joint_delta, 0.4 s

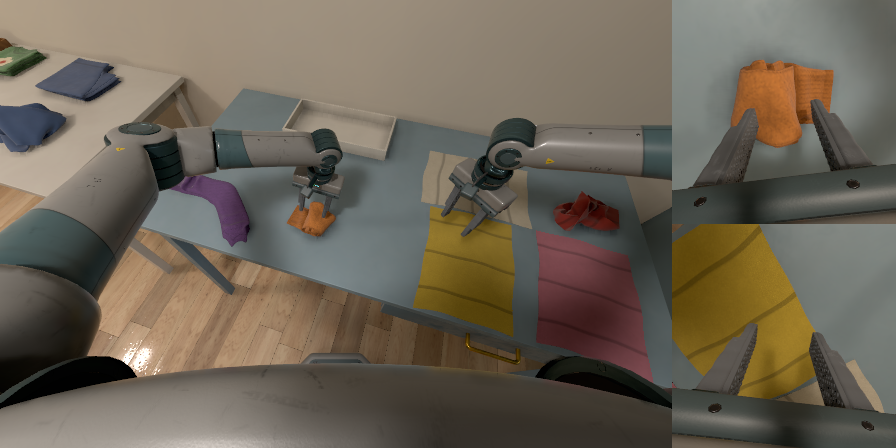R joints 86 57 -108 119 -103 72 -59, 503 -313 988, 1 0 -100, 84 55 1, 60. L joints 71 16 -99 85 67 -84 61, 606 70 893, 4 17 -98, 23 96 18, 61. Torso joints 873. Base. Head 0 58. Camera 126 -2 1583, 53 0 -85, 0 -100 0

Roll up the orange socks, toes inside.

L496464485490482492491502 B500500500 E501500
